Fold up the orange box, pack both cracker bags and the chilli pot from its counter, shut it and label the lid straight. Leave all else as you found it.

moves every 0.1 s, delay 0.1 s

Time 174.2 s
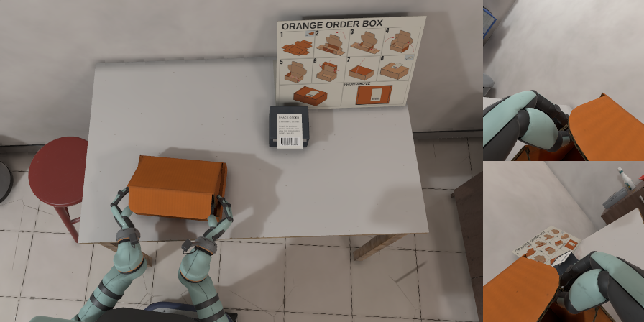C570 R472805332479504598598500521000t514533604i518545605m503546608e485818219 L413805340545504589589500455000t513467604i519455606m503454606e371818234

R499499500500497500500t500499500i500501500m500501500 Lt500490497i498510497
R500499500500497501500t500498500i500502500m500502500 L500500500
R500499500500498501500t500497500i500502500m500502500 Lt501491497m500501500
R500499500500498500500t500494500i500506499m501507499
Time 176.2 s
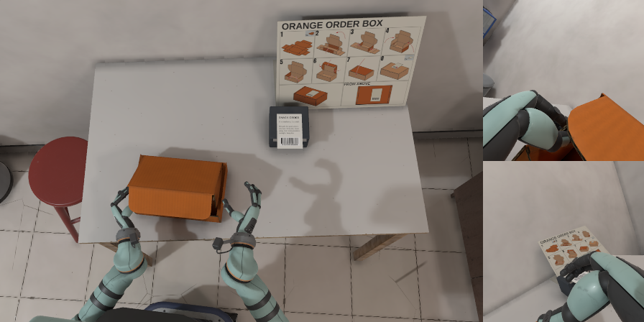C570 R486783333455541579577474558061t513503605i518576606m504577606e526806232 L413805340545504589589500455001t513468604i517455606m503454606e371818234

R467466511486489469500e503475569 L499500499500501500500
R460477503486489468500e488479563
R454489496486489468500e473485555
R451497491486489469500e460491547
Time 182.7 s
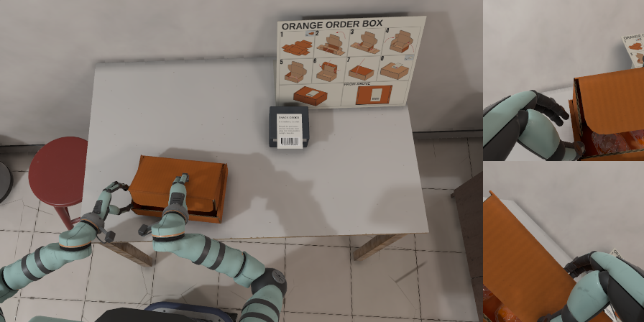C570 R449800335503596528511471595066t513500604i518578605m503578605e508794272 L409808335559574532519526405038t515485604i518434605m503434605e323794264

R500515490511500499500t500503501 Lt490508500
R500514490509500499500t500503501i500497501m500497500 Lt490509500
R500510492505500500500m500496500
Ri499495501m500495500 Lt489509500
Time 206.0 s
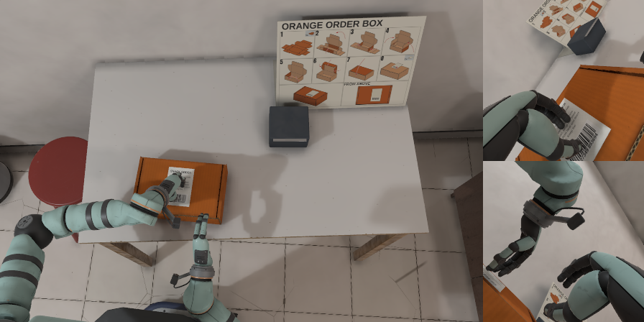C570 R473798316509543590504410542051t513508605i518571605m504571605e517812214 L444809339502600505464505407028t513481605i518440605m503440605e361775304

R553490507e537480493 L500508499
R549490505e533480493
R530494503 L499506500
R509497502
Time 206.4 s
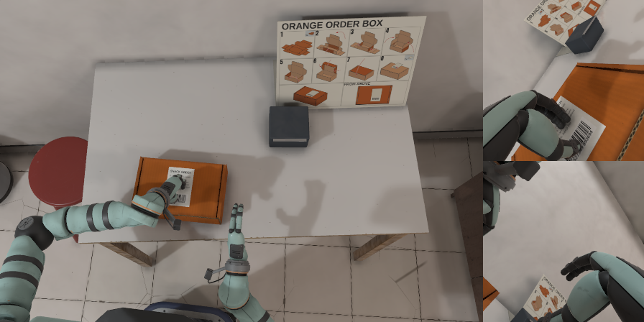C570 R489795318509542590504409542067t512499604i518579605m504579605e531804211 L445810339502600504464505407027t511480604i518440605m503440605e361776303

hold
L499505500501500500500
L499505500t502501501
hold
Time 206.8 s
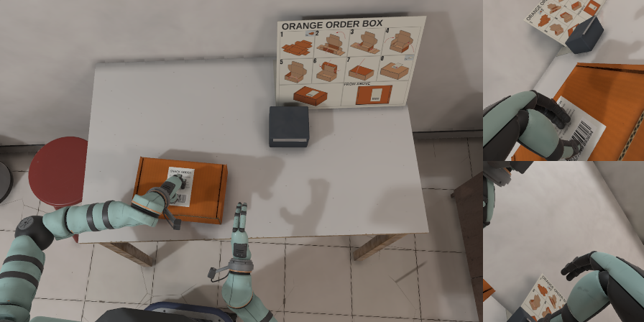C570 R490795318510542590504409542067t512499604i518579605m504579605e531804211 L444809339502600504464505407027t512480604i518440605m503440605e361776304

Lt502502501
R499500499 L499506500
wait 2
R500499500 Lt502502500
hold
L499497500
L497481500t503503501e498489505
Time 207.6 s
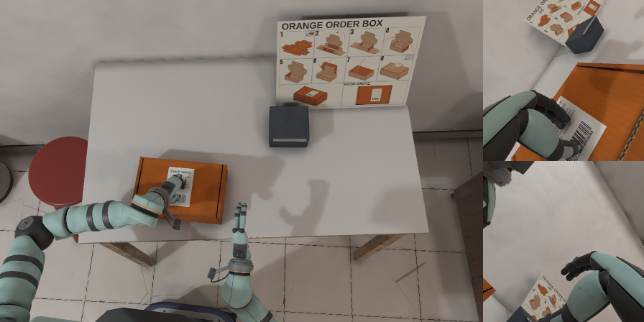C570 R490796318510542590504409542068t512499604i518579605m504579605e531804211 L444810339502600504464504407027t513480604i518440605m503440605e361776304

L489470503t501508501i500494501m500493500
L474472505t499512500i500488500m500488500
L460478508t498512500i500487500m500487500
L450482512
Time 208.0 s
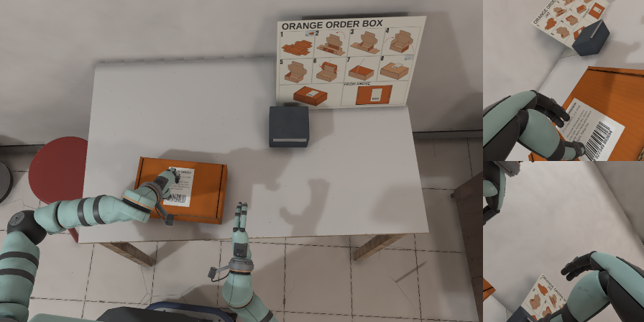C570 R490796318510542590505409542068t512499604i518579605m504579605e531804210 L437799341502600505464505407044t514489605i518433605m503432605e352769305

L445485514
L444486514
L445485514
L446485513
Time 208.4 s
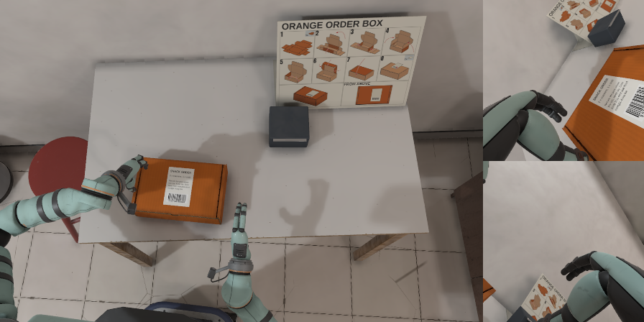C570 R489796318510542590504409542068t512499604i518579605m504579605e531804210 L413793347502600505464506407056t513495605i518427605m503426605e331763298

L458488510
L480494504
hold
hold
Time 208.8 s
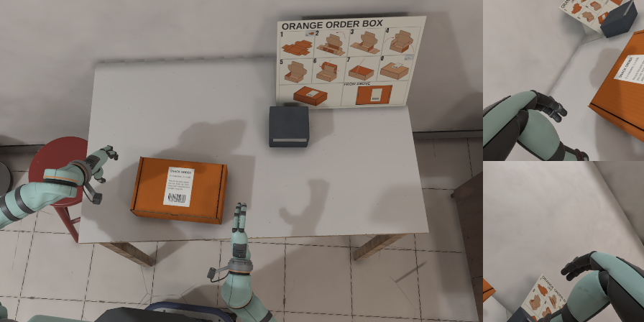C570 R489796318510542590504409542068t512499604i518579605m504579605e531804210 L399789351502600505464505407057t513496605i518426605m503426605e324760294

hold
L522505494499514502500
L543511489498527503500
L551513487497532503500
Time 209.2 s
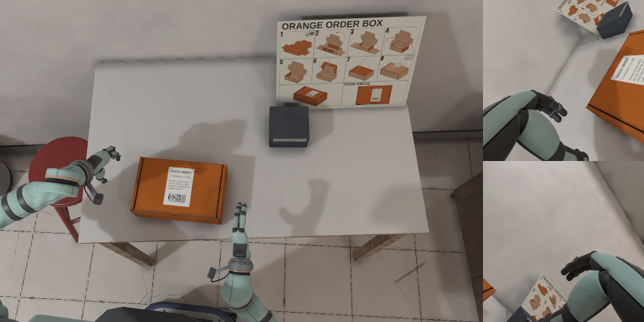C570 R489796318510542590504409542068t512499604i518579605m504579605e531804210 L405791349501600504451503413057t513496605i518426605m503426605e329762297

L552513487497532503500
L552513487498532503500
L551513487498533502500
L550513487497532502500
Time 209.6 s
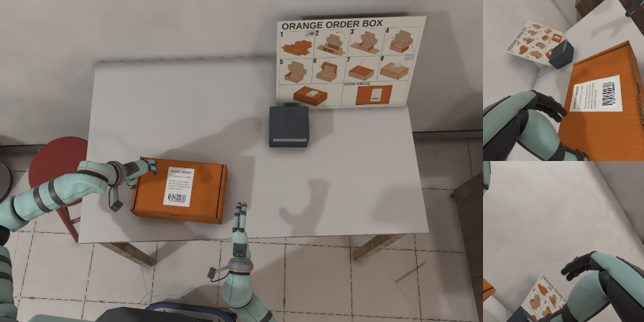C570 R490796318510542590504409542068t512499604i518579605m504579605e531804210 L428798344496600500416497446057t513496605i518426605m503426605e345766304

L546515489497530502500
L530517493499522502500
L513518497500512500500
L503516498500505499500
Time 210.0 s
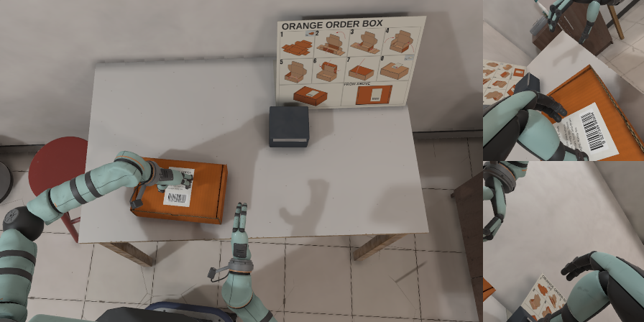C570 R490796318510542590505409542068t512499604i518579605m504579605e531804210 L444805340493600499402493482057t513496605i518426605m503426605e360769306

L499512499
L498507499501500500500
L498505499
L498505500m500499501
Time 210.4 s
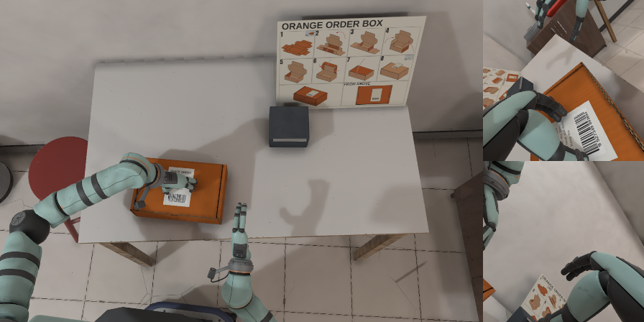C570 R490796318510542590504409542068t512499604i518579605m504579605e531804210 L445809340494600500401494485057t513496605i518426605m503426604e360771306

hold
Lm501498502
hold
L498502500i500499500
L497489500
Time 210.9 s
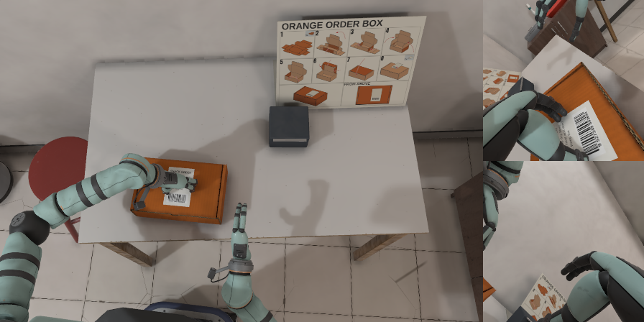C570 R490796318510542590504409542068t512499604i518579605m504579605e531804210 L445809340494600500401494485057t512496605i518426605m504426605e360771306

L493475500499499502500
L482470502499496501500
L469473503500493500500m500501499e475489499
L456479505500490500500
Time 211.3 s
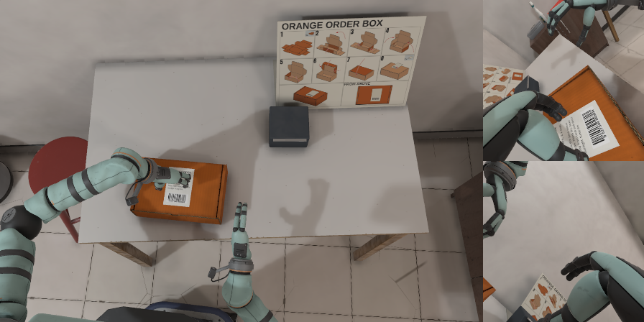C570 R490796318510542590505409542068t512499604i518579605m504579605e531804210 L438799342494600499402494479058t512496605i518426605m504425606e353765307

L448484507500488501500
L446485509500488501500
L446485509499488500500
L446485508499488500500
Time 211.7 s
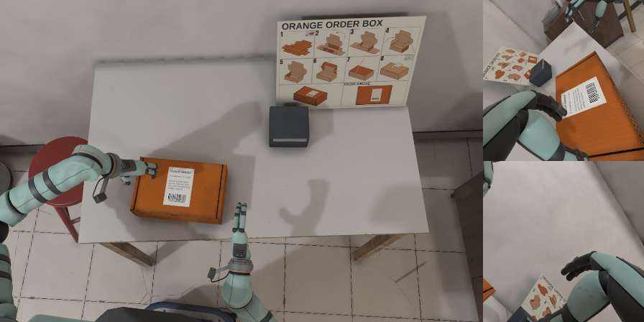C570 R489796318510542590504409542068t512499604i518579605m504579605e531804210 L415792346494600498408493462057t512496605i518426605m504426605e334760301

L450486507500489500500
L470491504500493500500
L490496501500497501500
hold
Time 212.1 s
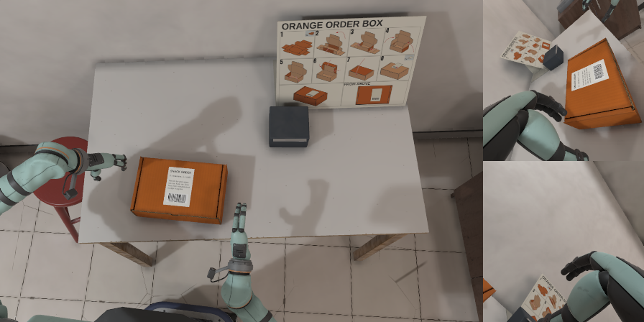C570 R489796318510542590504409542068t512499604i518579605m504579605e531804210 L400789348494600497413494452057t512496605i518426605m504426605e325756296

hold
L501499499
hold
hold
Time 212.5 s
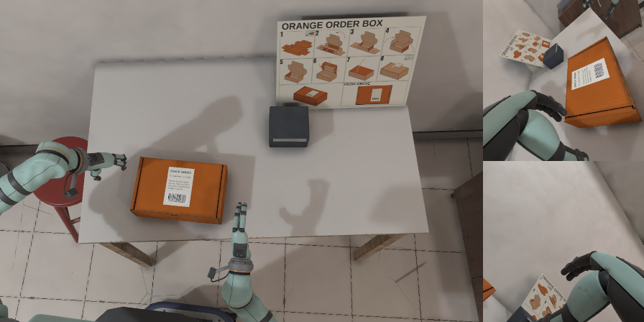C570 R489796318510542590504409542068t512499604i518579605m504579605e531804210 L401789348494600497413493452057t512496605i518426605m504426605e325756296

hold
hold
hold
hold
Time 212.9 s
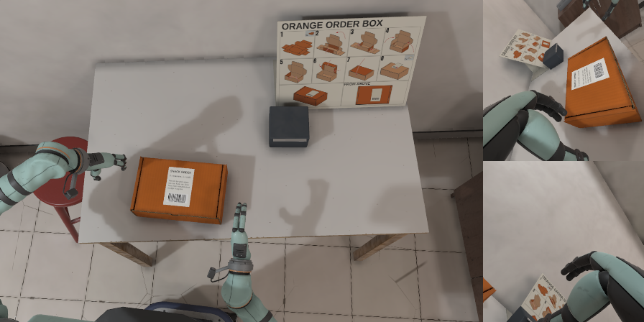C570 R489796318510542590504409542068t512499604i518579605m504579605e531804210 L401789348494600497413493452057t512496605i518426605m504426605e325756296

hold
hold
hold
hold
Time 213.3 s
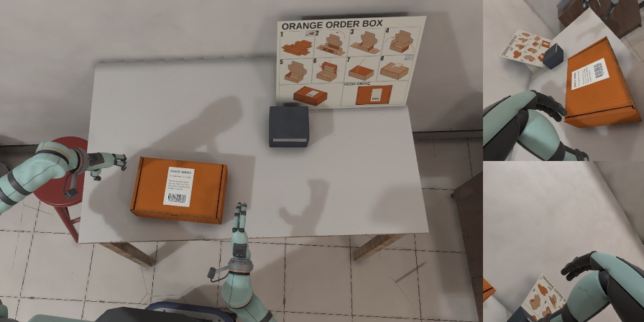C570 R489796318510542590504409542068t512499604i518579605m504579605e531804210 L401789348494600497413493452057t512496605i518426605m504426605e325756296

done
